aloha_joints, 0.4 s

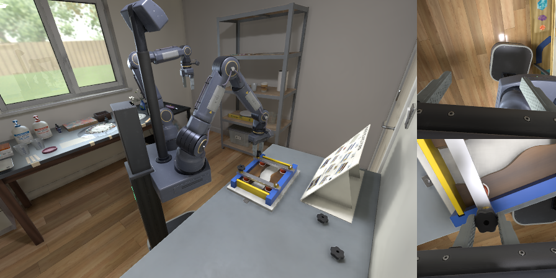R joints -26 38 -36 108 2 39 84, 441 -229 101, 0 0 -100, -100 0 0, 34. L joints 8 -10 8 93 -19 97 -2, 311 320 414, 0 0 -100, 0 -100 0, 110. Torso joints 575. Base. Camera -239 -885 653, 44 78 -44, 85 -52 -6
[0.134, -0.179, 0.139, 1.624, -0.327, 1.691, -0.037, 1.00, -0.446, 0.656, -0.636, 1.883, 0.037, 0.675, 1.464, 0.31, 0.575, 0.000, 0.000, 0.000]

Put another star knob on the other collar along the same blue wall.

[0.133, -0.178, 0.140, 1.621, -0.327, 1.694, -0.037, 1.00, -0.563, 0.732, -0.815, 1.883, 0.253, 0.685, 2.062, 0.43, 0.574, 0.000, 0.000, 0.000]
